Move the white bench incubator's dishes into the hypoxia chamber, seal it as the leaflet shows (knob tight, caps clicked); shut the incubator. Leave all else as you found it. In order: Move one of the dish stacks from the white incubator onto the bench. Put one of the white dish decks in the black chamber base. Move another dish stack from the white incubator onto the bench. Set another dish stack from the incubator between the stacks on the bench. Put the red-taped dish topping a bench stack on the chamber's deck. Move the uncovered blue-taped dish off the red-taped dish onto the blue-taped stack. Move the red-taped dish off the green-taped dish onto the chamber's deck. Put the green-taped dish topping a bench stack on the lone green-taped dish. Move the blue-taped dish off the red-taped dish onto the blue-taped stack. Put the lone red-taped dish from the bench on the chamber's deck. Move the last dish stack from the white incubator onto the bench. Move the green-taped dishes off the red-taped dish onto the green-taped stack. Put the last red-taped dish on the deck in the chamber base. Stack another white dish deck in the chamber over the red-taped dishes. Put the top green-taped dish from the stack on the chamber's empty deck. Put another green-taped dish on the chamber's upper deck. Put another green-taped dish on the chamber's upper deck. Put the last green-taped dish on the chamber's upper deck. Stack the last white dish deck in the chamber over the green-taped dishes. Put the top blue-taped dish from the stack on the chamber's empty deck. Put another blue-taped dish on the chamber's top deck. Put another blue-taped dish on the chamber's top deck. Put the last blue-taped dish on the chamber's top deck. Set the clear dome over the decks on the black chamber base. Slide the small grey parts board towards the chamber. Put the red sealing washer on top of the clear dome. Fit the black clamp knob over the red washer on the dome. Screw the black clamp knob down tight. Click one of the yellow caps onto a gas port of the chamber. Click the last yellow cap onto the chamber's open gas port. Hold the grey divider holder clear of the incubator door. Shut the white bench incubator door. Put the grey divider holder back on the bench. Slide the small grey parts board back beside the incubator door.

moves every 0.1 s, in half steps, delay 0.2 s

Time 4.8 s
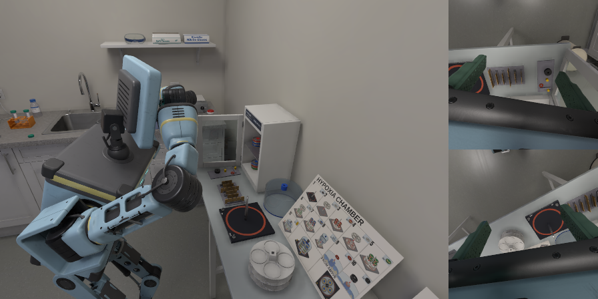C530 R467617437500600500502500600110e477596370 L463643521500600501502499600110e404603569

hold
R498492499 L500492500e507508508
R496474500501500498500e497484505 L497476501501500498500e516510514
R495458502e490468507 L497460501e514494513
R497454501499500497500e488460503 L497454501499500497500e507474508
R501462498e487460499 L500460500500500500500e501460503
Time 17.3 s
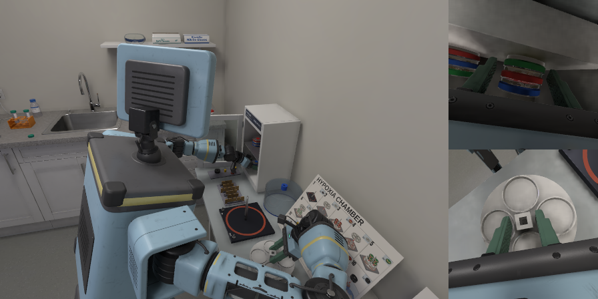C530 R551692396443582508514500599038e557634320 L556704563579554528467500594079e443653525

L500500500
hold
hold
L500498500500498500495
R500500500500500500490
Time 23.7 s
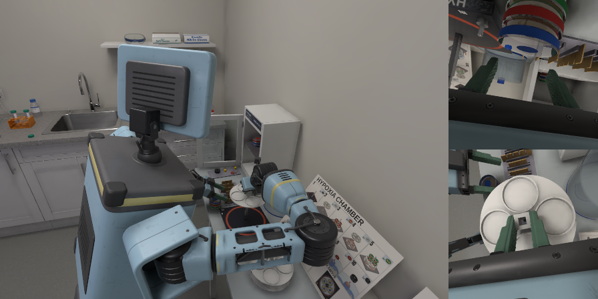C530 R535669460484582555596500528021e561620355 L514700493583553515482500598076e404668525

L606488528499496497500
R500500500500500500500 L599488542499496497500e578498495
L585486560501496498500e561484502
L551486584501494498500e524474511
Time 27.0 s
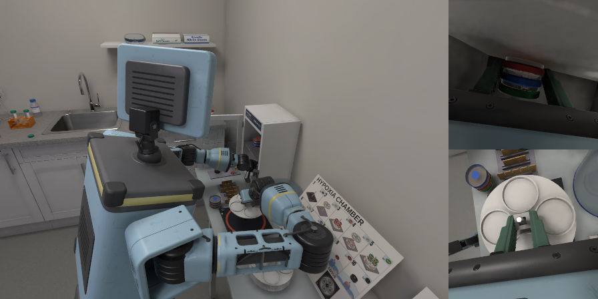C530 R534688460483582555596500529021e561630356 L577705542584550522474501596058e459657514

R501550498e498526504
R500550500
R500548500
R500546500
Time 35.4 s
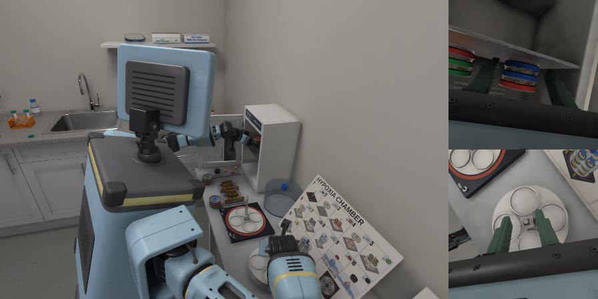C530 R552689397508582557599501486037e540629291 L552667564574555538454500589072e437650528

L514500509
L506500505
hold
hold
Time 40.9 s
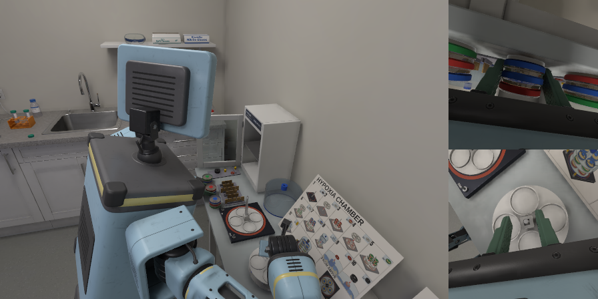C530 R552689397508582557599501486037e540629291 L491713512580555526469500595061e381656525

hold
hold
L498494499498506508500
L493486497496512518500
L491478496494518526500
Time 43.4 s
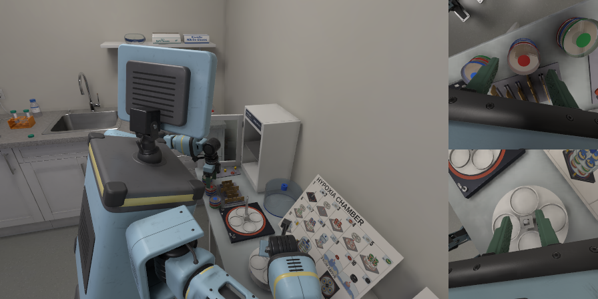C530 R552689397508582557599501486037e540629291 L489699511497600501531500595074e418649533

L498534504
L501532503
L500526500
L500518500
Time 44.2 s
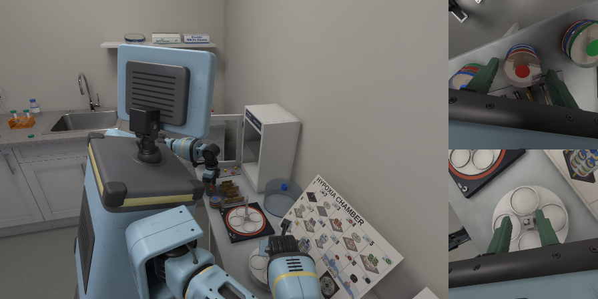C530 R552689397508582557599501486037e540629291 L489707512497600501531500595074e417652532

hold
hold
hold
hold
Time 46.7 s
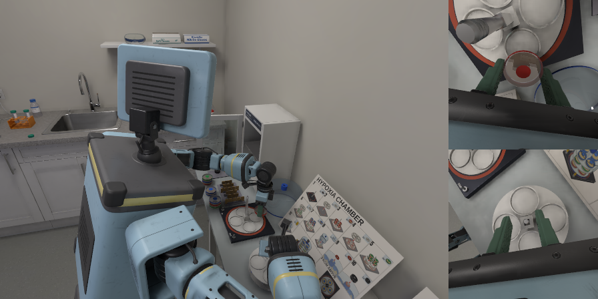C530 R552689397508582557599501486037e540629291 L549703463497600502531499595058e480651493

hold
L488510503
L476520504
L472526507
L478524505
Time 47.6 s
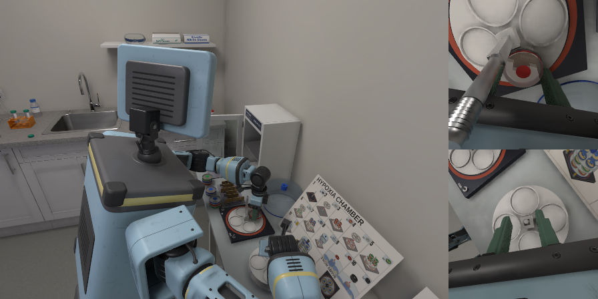C530 R552689397508582557599501486037e540629291 L543709465497600501531500595058e476656496

hold
hold
L500500500500500500512
hold
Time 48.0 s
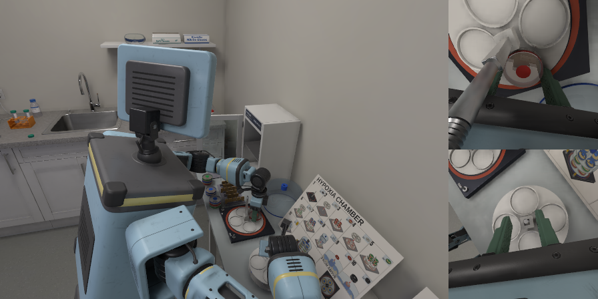C530 R552689397508582557599501486037e540629291 L544710464497600501531500595058e476656496

hold
hold
L501490503
L502474505501500498500
L510468525499498497504
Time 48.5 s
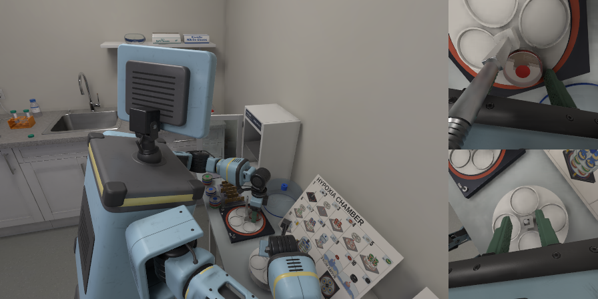C530 R552689397508582557599501486037e540629291 L543710464497600501531500595070e476656496

L525478556497498496500
L509486575498498495500
L470490572500498496500
L434490560500498496500e434504575
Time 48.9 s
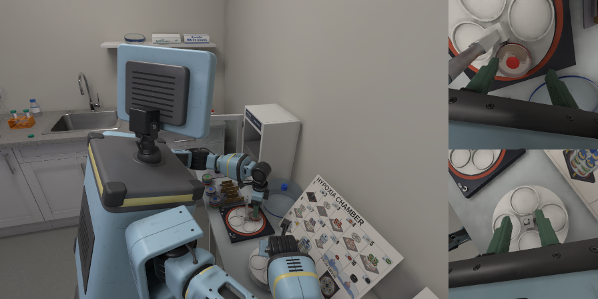C530 R552689397508582557599501486037e540629291 L547705473499600500530500595074e475652500

L414490541498498495500
L405492528
L403492518499498497500
L403492514499496497500
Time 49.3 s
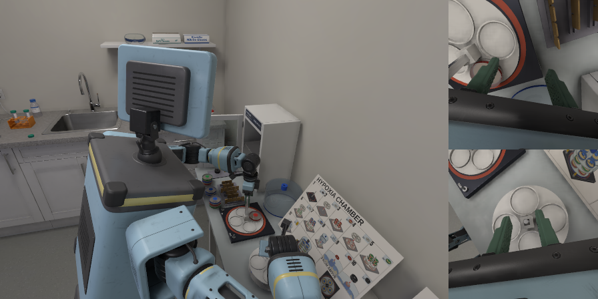C530 R552689397508582557599501486037e540629291 L529702485503600500529499596074e458654516

L400492511
L401494509498498499500
L408494508497498496500
L425496505
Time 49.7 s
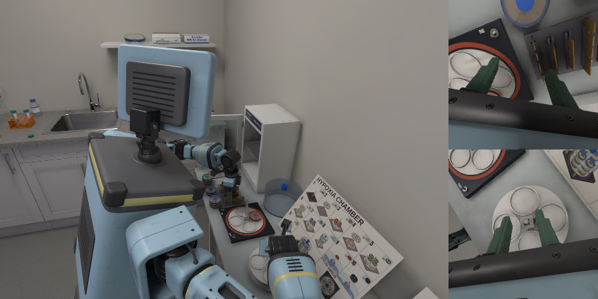C530 R552689397508582557599501486037e540629291 L511701487505600500527499596074e440656526

L446498503
L469498501
L488498501
L497500501500498500500e496492503
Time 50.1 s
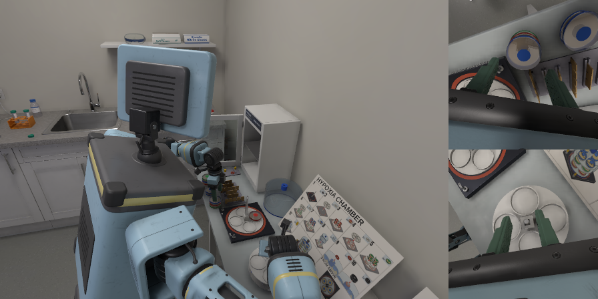C530 R552689397508582557599501486037e540629291 L497700488507600499526499596074e428655529

hold
hold
hold
L500520500
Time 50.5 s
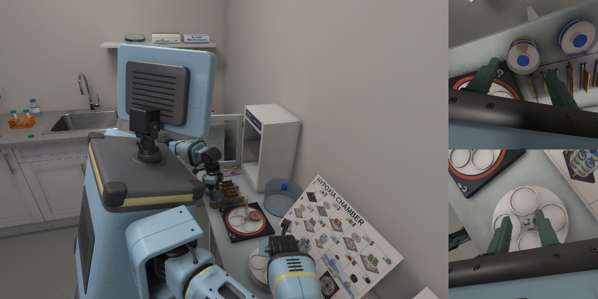C530 R552689397508582557599501486037e540629291 L496699488507600499525499597074e428654530

L500538500
L500540500
L502530501
L501516503
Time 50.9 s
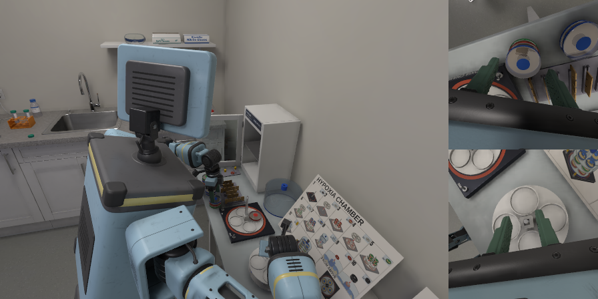C530 R552689397508582557599501486037e540629291 L496705488507600499526499597074e427657529

hold
L498500499
L498500499500500500480
L500500500
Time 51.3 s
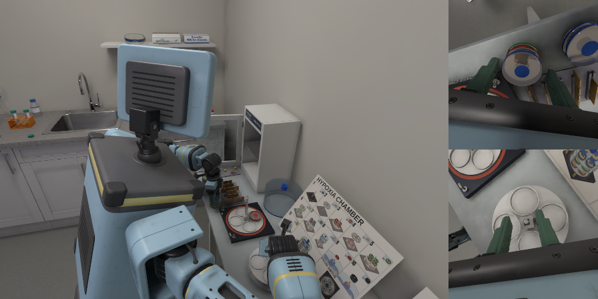C530 R552689397508582557599501486037e540629291 L496707488507600499526499597074e427657529

hold
hold
hold
L500500500500500500495
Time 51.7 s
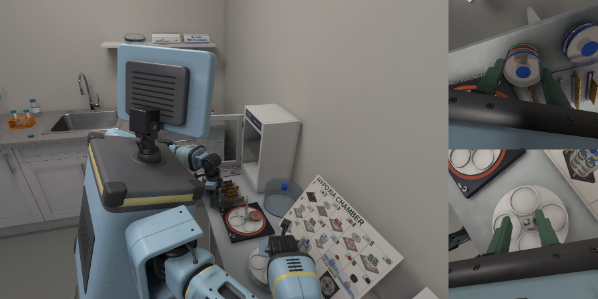C530 R552689397508582557599501486037e540629291 L496707488507600499526499597058e427657529

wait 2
L498490510
L493484525
L486486549
L481494568
L479498578
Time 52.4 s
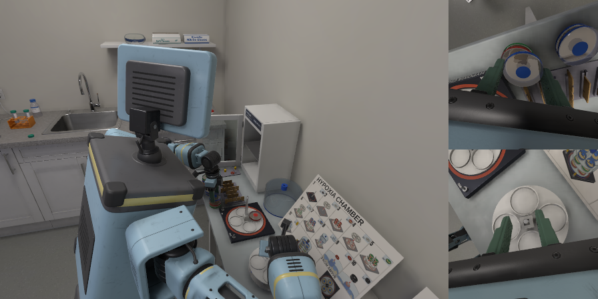C530 R552689397508582557599501486037e540629291 L494705494507600499526499597058e423655530

L480500577
L485504561
L489510543
L496512522
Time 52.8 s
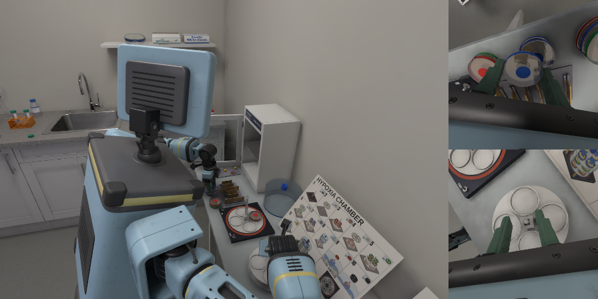C530 R552689397508582557599501486037e540629291 L489706510507600498526500597058e413651533

L498512508
L500508500
hold
hold
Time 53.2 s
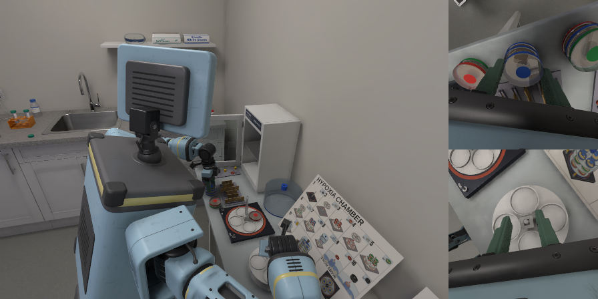C530 R552689397508582557599501486037e540629291 L489708512507600499526500597058e411651533

L500504500
L500506500
L500500500
hold
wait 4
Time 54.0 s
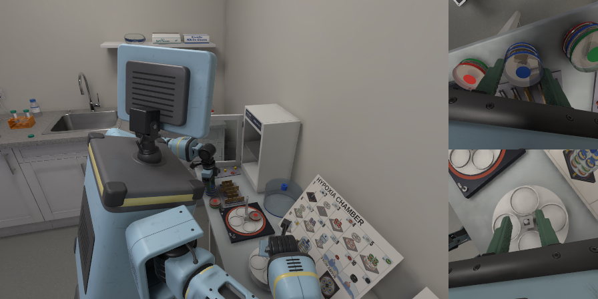C530 R552689397508582557599501486037e540629291 L489708512507600499526499597058e411651532

L500500500500500500516
L500498500
L501484498498502499500
L501468494499504497500
L506456472499508497500
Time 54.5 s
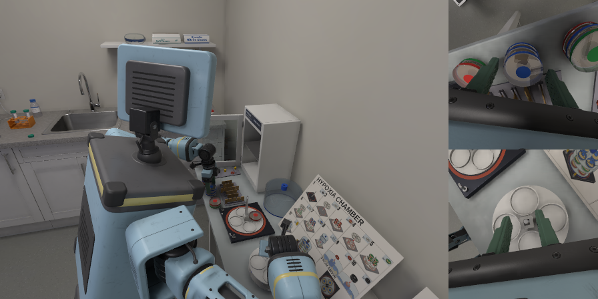C530 R552689397508582557599501486037e540629291 L489706512507600498526500597074e411651533

L513456449497510496500
L519470432498510495500
L520492425498510495500
L519516432497510496500
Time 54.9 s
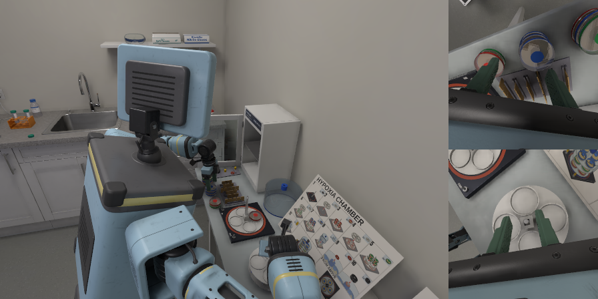C530 R552689397508582557599501486037e540629291 L492698502510599497532500595074e416650533

L516534443499508497500
L511534459499506497500
L506524472499504497500
L504512486
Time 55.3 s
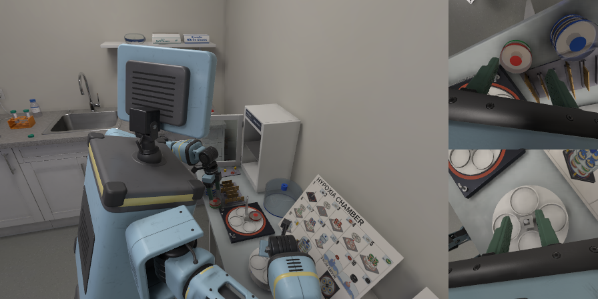C530 R552689397508582557599501486037e540629291 L495704489513599495538500592074e422656530

hold
L500500500
hold
L500504500
L500518500
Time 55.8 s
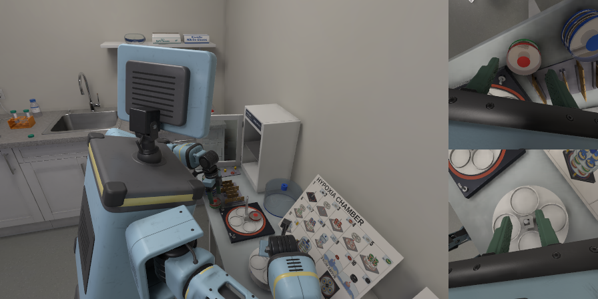C530 R552689397508582557599501486037e540629291 L496705488513599495539500592074e423657530

L500530500
L500530500
L500522500
L500514500
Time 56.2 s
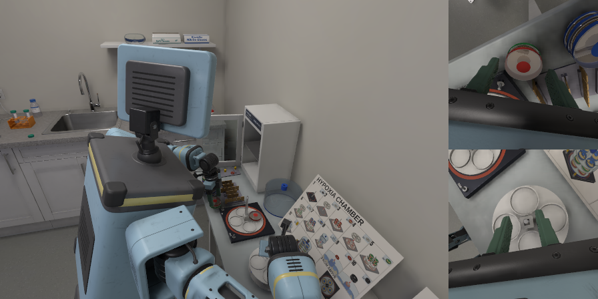C530 R552689397508582557599501486037e540629291 L496710488513599495539500592074e422659529

hold
hold
L500498500500502500480
hold
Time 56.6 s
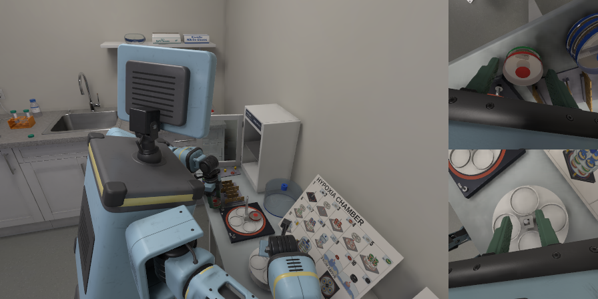C530 R552689397508582557599501486037e540629291 L496711488513599495539500592073e422660529

L500500500
hold
hold
L500500500500500500495
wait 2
L502482496
L506462492
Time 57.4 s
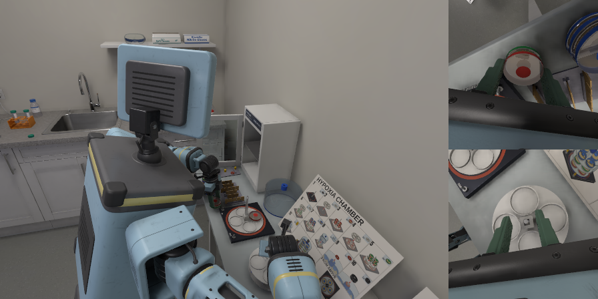C530 R552689397508582557599501486037e540629291 L496711488513599495540500592058e422660529

L516444481e531480504
L525440465
L542452444
L557474425
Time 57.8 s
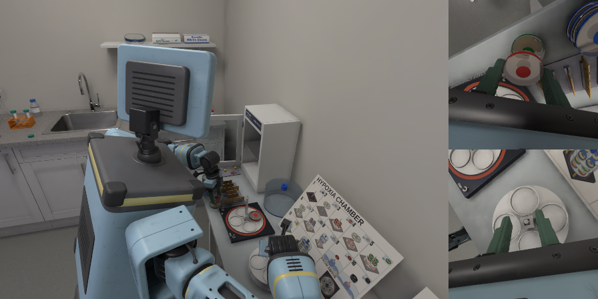C530 R552689397508582557599500486037e540629291 L500699482513599495539500592058e429656529

L563496417
L562512419
L554524428
L545528442
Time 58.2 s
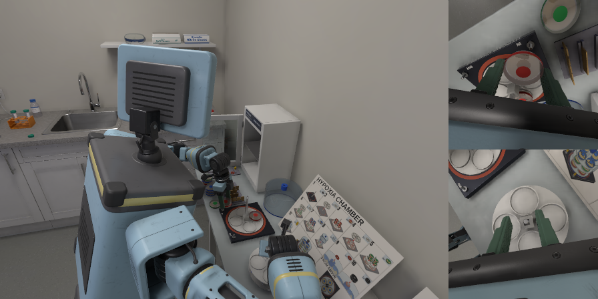C530 R552689397508582557599501486037e540629291 L512699467513599495539500592058e449660520

L532526460498500499500
L521518474
L510510487
hold
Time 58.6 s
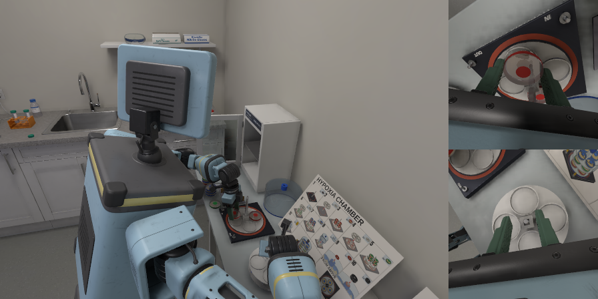C530 R552689397508582557599501486037e540629291 L520704457513599494539500592058e457663512

L500500500
hold
L500502500
L503510499
L506518501
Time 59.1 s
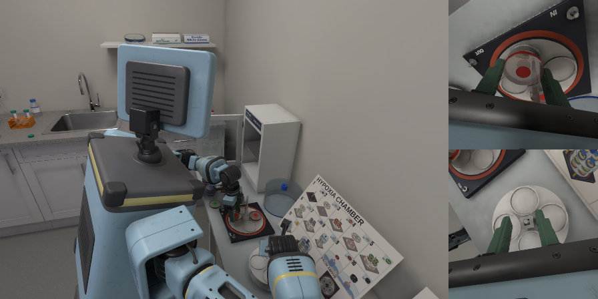C530 R552689397508582557599501486037e540629291 L520705457513599494539500592058e458663511

L506522501
L505520498
L501516498
L500510500
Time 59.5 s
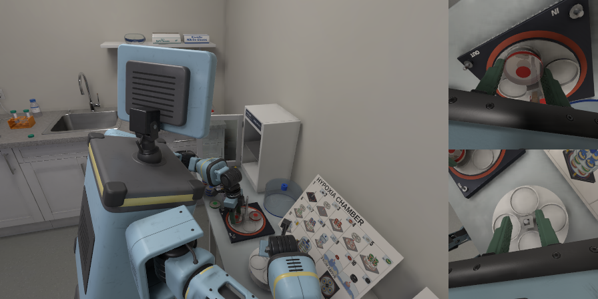C530 R552689397508582557599501486037e540629291 L521709457513599494539500592058e457665511

L500506500
hold
hold
hold
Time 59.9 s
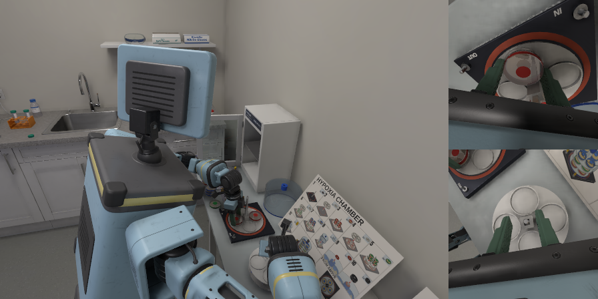C530 R552689397508582557599501486037e540629291 L521710457513599494539500592058e457666510

L500500500500500500512
hold
hold
hold
L498488504
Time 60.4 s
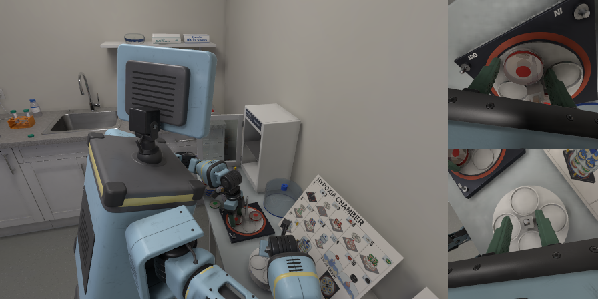C530 R552689397508582557599501486037e540629291 L521710457513599494539500592070e457666510

L495468506500498500500e504480511
L486458529502498501504
L471462562501498503500
L459472587501496503500
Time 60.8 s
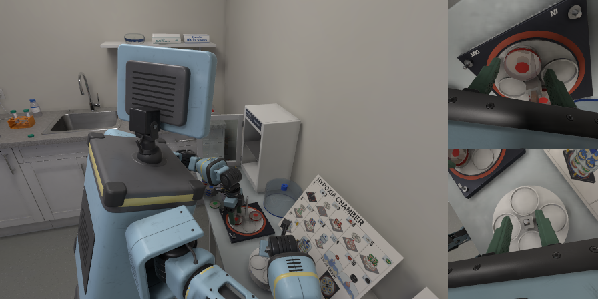C530 R552689397508582557599501486037e540629291 L519704461513599495538500592074e457662513

L453484595501496503500
L451494599501496503500
L451500599
L453502600501496503500
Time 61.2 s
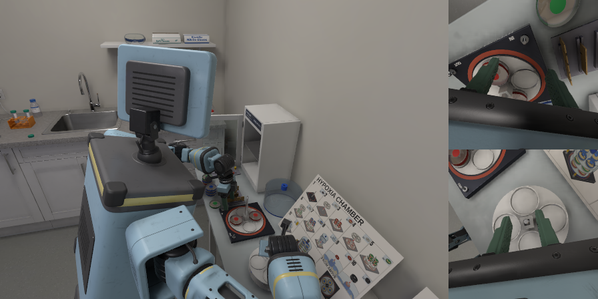C530 R552689397508582557599501486037e540629291 L510701479511599496536500593074e441658524

L453500600501496503500e418472532
L452500601501496503500e420468529
L452500601501496503500
L453502600
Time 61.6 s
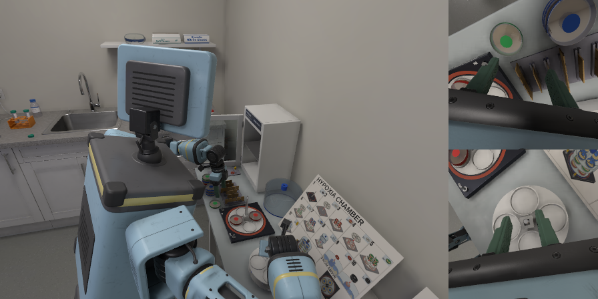C530 R552689397508582557599501486037e540629291 L498701503509600496533500594074e424653531

L453500600502496501500
L452502597501496503500
L456500594501496503500
L463500578
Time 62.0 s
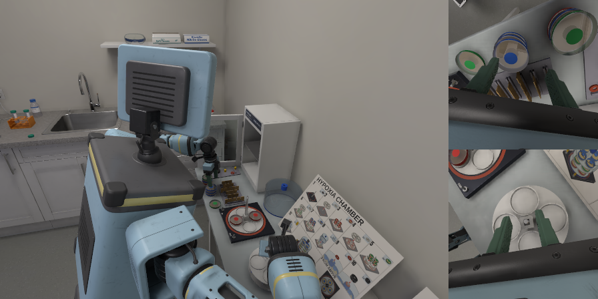C530 R552689397508582557599501486037e540629291 L489701522508600497531500595074e409648534

L474500554502498501500
L485500533
L493500514
L497500505
